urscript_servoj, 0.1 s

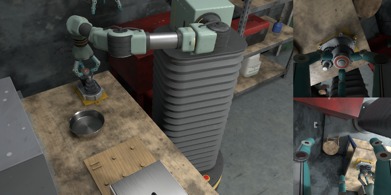R joints -21 128 27 116 -85 90 102, 388 -351 1187, 0 0 -100, 0 100 0, 142, tips 0 -82 147, 71 41 147, -71 41 147. L joints 93 1 -99 69 -115 99 -36, 546 -48 1012, 0 1 -100, 30 -95 -1, 46, tips 0 30 133, 28 -16 135, -26 -16 134. Torso joints 445. Base. Camera 565 1104 1812, -20 -73 -65, -97 26 1
servoj([-0.3743, 2.2300, 0.4677, 2.0281, -1.4776, 1.5703, 1.7725]) # right
rq_move(0) # right
set_thumb([0.000, -0.082, 0.147]) # right
set_index([0.071, 0.041, 0.147]) # right
set_middle([-0.071, 0.041, 0.147]) # right
servoj([1.6217, 0.0226, -1.7339, 1.2007, -1.9998, 1.7335, -0.6319]) # left
rq_move(172) # left
set_thumb([0.000, 0.030, 0.133]) # left
set_index([0.028, -0.016, 0.135]) # left
set_middle([-0.026, -0.016, 0.134]) # left
set_torso([0.445])
set_base([0.000, 0.000, 0.0000])

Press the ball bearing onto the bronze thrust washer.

servoj([-0.3729, 2.2293, 0.4673, 2.0296, -1.4781, 1.5706, 1.7732]) # right
servoj([1.6828, 0.0247, -1.7211, 1.2107, -1.9705, 1.7795, -0.6493]) # left
rq_move(148) # left
set_thumb([0.000, 0.037, 0.138]) # left
set_index([0.034, -0.020, 0.140]) # left
set_middle([-0.033, -0.019, 0.139]) # left
set_base([0.000, 0.000, -0.0002])
